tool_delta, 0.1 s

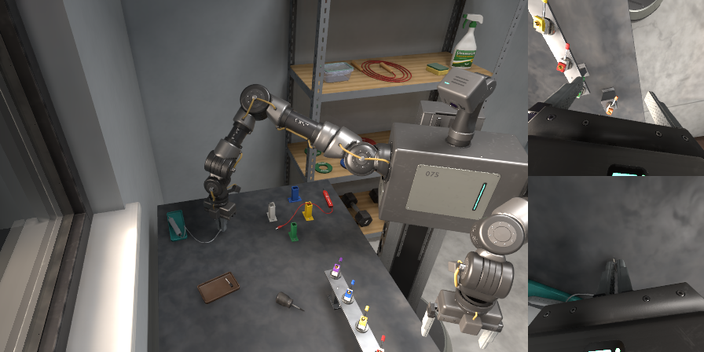R -161 945 995, 0 100 0, 87 0 -49, 7. L 419 767 456, 0 100 0, 97 0 -24, 110. Base. Camera 975, 0 58 81, 100 1 0

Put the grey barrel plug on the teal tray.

R505473489500499472493 L500500500 B500500500
